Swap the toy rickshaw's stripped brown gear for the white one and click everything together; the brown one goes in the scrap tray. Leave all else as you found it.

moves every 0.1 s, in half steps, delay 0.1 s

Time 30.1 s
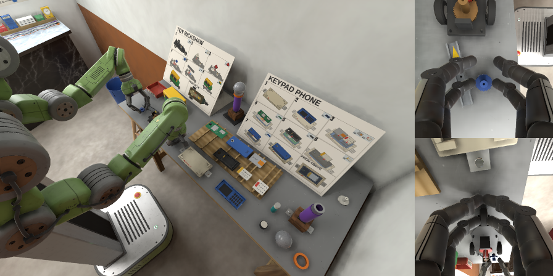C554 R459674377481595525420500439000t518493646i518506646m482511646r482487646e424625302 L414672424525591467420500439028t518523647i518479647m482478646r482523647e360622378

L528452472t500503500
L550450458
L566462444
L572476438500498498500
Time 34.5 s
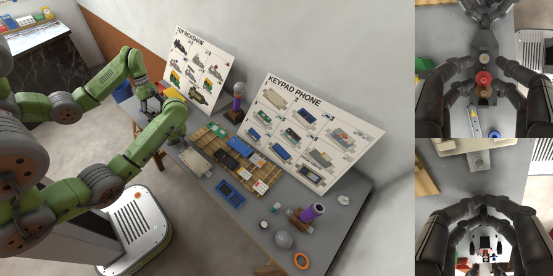C554 R459674377481595525420500439000t518493646i518506646m482511646r482487647e424625302 L440661402526590467422500438033t518525647i518476647m482476647r482524647e365625377

Li500497500
L498502498t500495500i500505500m500505500r500495500
L498508498i500505500m500505500r500495500
L498518498t500495500i500505500m500505500r500495500
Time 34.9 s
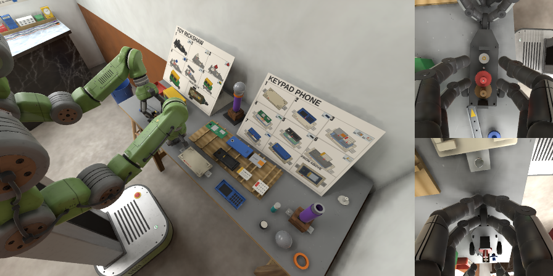C554 R459674377481595525420500439000t518493646i518506646m482511646r482487647e424625302 L440661402526591467422500438035t518525647i518475647m482474647r482526647e365625377

L500524498t500495500i500505500m500505500r500495500
L500524500t500495500i500505500m500505500r500495500
L500520500t500495500i500505500m500505500r500495500
L500512500t500495500i500505500m500505500r500495500
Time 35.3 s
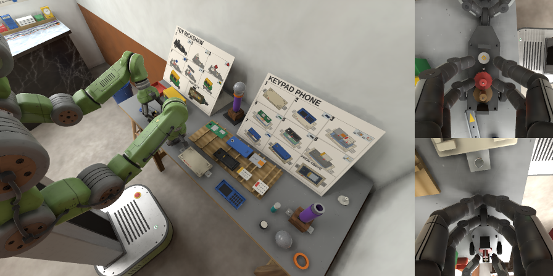C554 R459674377481595525420500439000t518493646i518506646m482511646r482487647e424625302 L440666402526590467421500438022t518519647i518481646m482480647r482520647e365627376

L498506498t500495500i500505500m500505500r500495500
Lt500495500i500505500m500505500r500495500
Lt500495500i500505500m500501500r500499500
Lt500495500i500505500m500500499r500500499
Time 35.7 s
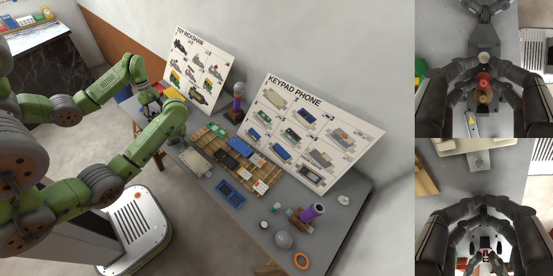C554 R459674377481595525420500439000t518493646i518506646m482511646r482487647e424625302 L440667402526590467422500438010t518513647i518486647m482483647r482516647e364627376

Lt500495500i500505500
Lt500495500i500505500
L500496500t500495500i500505500
L500492500t500499499i500502499m500502499r500498499
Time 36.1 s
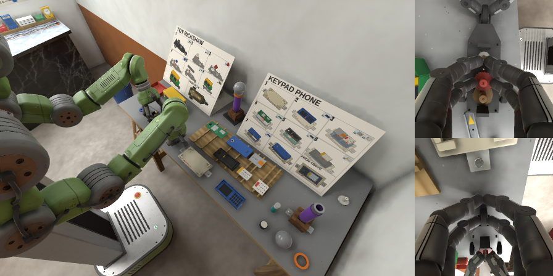C554 R459674377481595525420500439000t518493646i518506646m482511646r482487647e424625302 L440667402526591467422500438000t518506647i518492647m482483646r482517646e364627376

L500486498t500494497i500510496m500510497r500490497
L498476498t500496498i500506497m500506499r500494499
L498464498t500498500i500503500m500501501r500499501
L500460500t500497499i500505498m500500501r500500501
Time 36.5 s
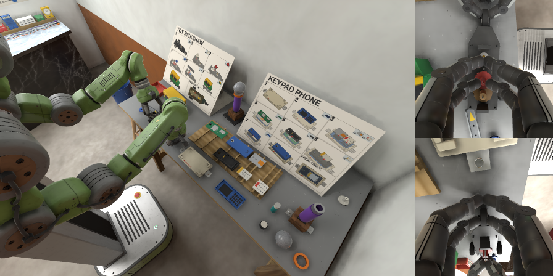C554 R459674377481595525420500439000t518493646i518506646m482511646r482487647e424625302 L440663402527591467422500438000t518506646i518493646m482489645r482510645e365626376

L500464498t500496499i500506498m500501500r500499500
L498474498t500495498i500507497m500503499r500498499
Lm500502499r500498499
Lt500496498
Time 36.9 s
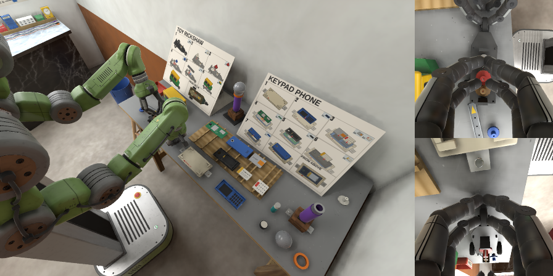C554 R459674377481595525420500439000t518493646i518506646m482511646r482487647e424625302 L440657402527591467422500438000t518505647i518493647m482490645r482510645e366624377

L500498500
Li500506498
L500500500t500498498i500504498m500499500r500501500
L500504498t500506499i500496499m500495501r500506501
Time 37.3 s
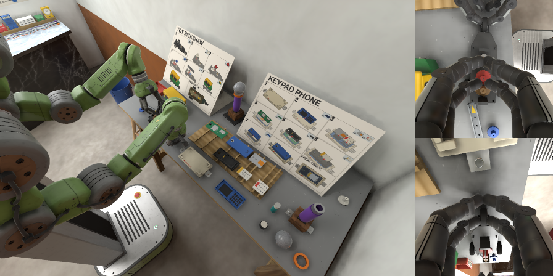C554 R459674377481595525420500439000t518493646i518506646m482511646r482487647e424625302 L440657402526590467422500438000t518505647i518493647m482490645r482509645e366623377

L498508498t500515500i500487500m500490502r500511502
L498510498t500516501i500484501m500489502r500511502
L498512498i500488501m500492501
L500514500t500504500i500494500r500504500e498502498
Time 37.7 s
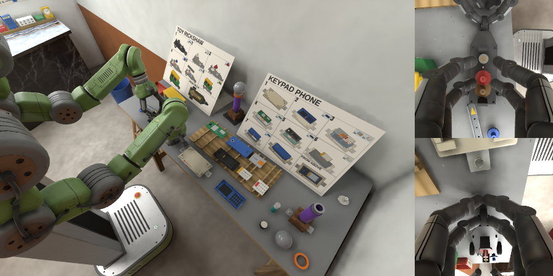C554 R459674377481595525420500439000t518493646i518506646m482511646r482487647e424625302 L440659402526590467422500438024t518521647i518481647m482481647r482519647e366624377

L500518500e496502498
L498524498t500499500i500500499
L498524498
L500522500
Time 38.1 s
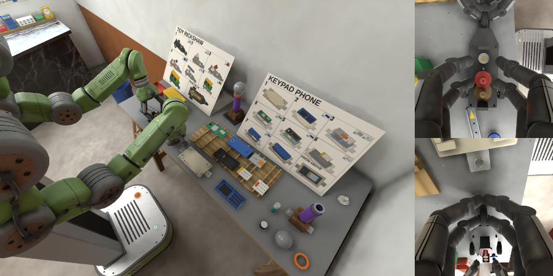C554 R459674377481595525420500439000t518493646i518506646m482511646r482487647e424625302 L440663402526590467422500438028t518522647i518478646m482478647r482522647e365625377

L500518500
L500514498
L498508498
hold
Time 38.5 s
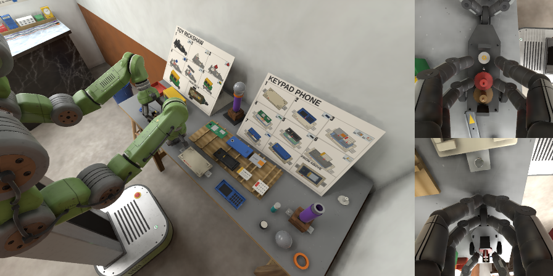C554 R459674377481595525420500439000t518493646i518506646m482511646r482487647e424625302 L440667402526590467421500438027t518522647i518478646m482478647r482522647e365627376

hold
L500500500
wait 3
Lt500494500i500504501m500505500r500495500
hold
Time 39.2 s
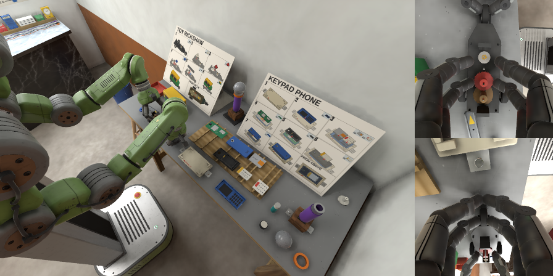C554 R459674377481595525420500439000t518493646i518506646m482511646r482487647e424625302 L440667402526590467422500438027t518522647i518478646m482478647r482522647e364627376

Lt500494500i500504500m500505500r500495500
Lt500494500i500506500m500505500r500495500
Lt500494500i500506500m500505500r500495500
Lt500494500i500505500m500501500r500499500
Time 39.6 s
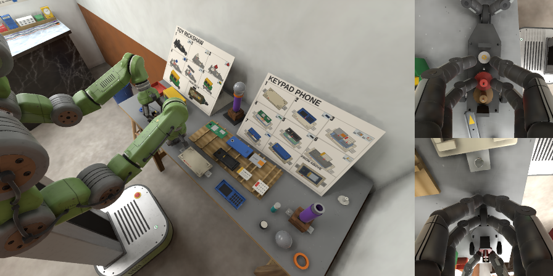C554 R459674377481595525420500439000t518493646i518506646m482511646r482487647e424625302 L440667402526590467422500438015t518514647i518483647m482483647r482517647e364627376

Lt500494500i500506500r500500499
Rt500503499 Lt500494500i500506500
Li500506500
Li500506499
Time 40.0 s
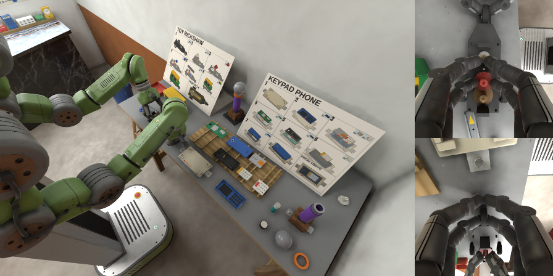C554 R459674377481595525420500439000t518493646i518506646m482511646r482487647e424625302 L440667402526591467422500438000t518506647i518490647m482484647r482517647e364627376

Lt500495497i500508496m500509497r500492498
Rt500502499 Lt500493496i500510495m500512496r500490497
Lt500496498i500504498m500507498r500495499
Li500504498r500495498
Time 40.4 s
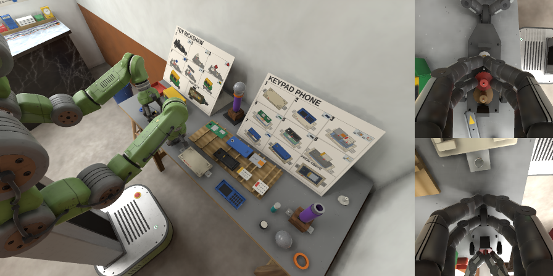C554 R459674377481595525420500439000t518493646i518506646m482511646r482487647e424625302 L440667402526591467422500438000t518505646i518493646m482484647r482517647e364627376

hold
hold
L498498498t500497498i500504498
L498496498
Lm500505498
